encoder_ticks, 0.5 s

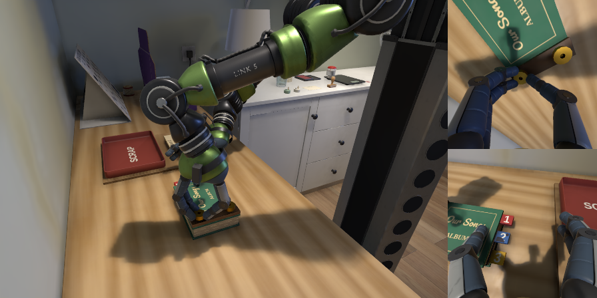R joints -20 8 49 82 -43 0, 544 39 53, 76 34 -56, 46 -88 9, 119, tips 0 -69 146, 12 68 147, -12 68 147. L joints -2 23 47 -13 -103 -21, 518 227 58, 7 -2 -100, -91 41 -7, 11, tips 0 14 143, 12 -14 145, -12 -13 145. Torso joints 831. Base. Camera 543 636 423, -15 -87 -47, -99 16 2
1815,2133,2601,2979,1559,2044,119,0,-69,146,12,68,147,-12,68,147,2024,2305,2582,1896,878,1812,11,0,14,143,12,-14,145,-12,-13,145,831,0,0,2048

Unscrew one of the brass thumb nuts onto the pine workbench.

1803,2137,2589,2960,1589,2046,119,0,-69,146,12,68,146,-12,68,146,2102,2288,2612,2298,918,2468,0,0,-9,131,12,4,137,-12,6,136,830,0,0,2048
